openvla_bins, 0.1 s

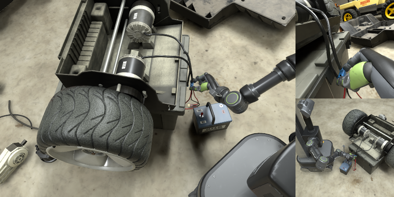R 193 -61 985, -73 15 66, 21 -88 43, 8, tips 15 32 114, 21 62 112, 7 51 61, -12 48 55, -26 45 51. Camera 1119, -10 -47 -88

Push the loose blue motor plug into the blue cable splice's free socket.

127 128 127 128 128 128 0 128 128 128 128 128 128 128 128 128 128 128 128 128 128 128
